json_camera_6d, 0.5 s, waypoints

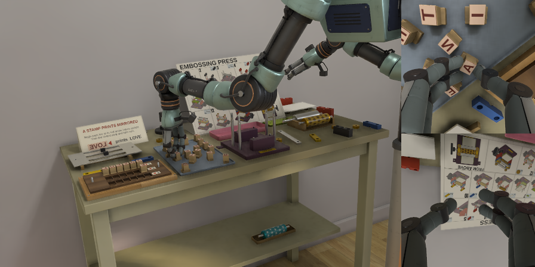R 358 -233 1576, -52 41 75, -72 24 -64, 29, tips 0 -24 146, 12 22 147, -12 22 147. L -84 60 1322, 7 95 30, -41 30 -86, 12, tips 0 15 146, 12 -14 147, -12 -14 147. Base. Camera 479, -7 -95 -30
{"right": {"position": [0.358, -0.233, 1.576], "rotation": [0.447, 0.878, -0.171, -0.725, 0.243, -0.645], "gripper": 0.029, "thumb": [0.000, -0.024, 0.146], "index": [0.012, 0.022, 0.147], "middle": [-0.012, 0.022, 0.147]}, "left": {"position": [-0.084, 0.060, 1.322], "rotation": [0.909, 0.063, -0.411, -0.410, 0.303, -0.860], "gripper": 0.012, "thumb": [0.000, 0.015, 0.146], "index": [0.012, -0.014, 0.147], "middle": [-0.012, -0.014, 0.147]}, "base": [0.000, 0.000, 0.000]}

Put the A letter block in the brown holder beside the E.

{"right": {"position": [0.358, -0.233, 1.576], "rotation": [0.447, 0.878, -0.171, -0.725, 0.244, -0.644], "gripper": 0.029, "thumb": [0.000, -0.024, 0.146], "index": [0.012, 0.022, 0.147], "middle": [-0.012, 0.022, 0.147]}, "left": {"position": [-0.089, 0.026, 1.308], "rotation": [0.926, 0.051, -0.375, -0.372, 0.306, -0.876], "gripper": 0.000, "thumb": [0.000, 0.007, 0.142], "index": [0.012, -0.007, 0.144], "middle": [-0.012, -0.008, 0.144]}, "base": [0.000, 0.000, 0.000]}
